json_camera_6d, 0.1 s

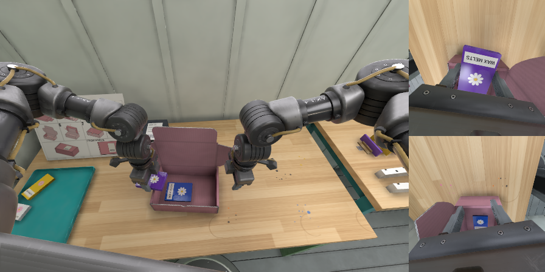R 102 147 599, -8 58 81, 13 82 -56, 60. L -198 163 638, 0 65 76, 16 -75 64, 68. Base. Head 8 49. Camera 714, 0 -65 -76
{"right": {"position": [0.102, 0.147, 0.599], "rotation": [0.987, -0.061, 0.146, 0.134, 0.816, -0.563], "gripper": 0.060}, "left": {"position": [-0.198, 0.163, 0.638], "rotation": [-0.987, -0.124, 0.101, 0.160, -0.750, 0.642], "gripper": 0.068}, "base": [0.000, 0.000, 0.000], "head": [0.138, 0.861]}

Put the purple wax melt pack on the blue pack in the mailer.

{"right": {"position": [0.102, 0.147, 0.599], "rotation": [0.987, -0.061, 0.146, 0.134, 0.816, -0.563], "gripper": 0.060}, "left": {"position": [-0.135, 0.166, 0.641], "rotation": [-0.997, -0.065, 0.051, 0.082, -0.757, 0.648], "gripper": 0.057}, "base": [0.000, 0.000, 0.000], "head": [0.138, 0.862]}
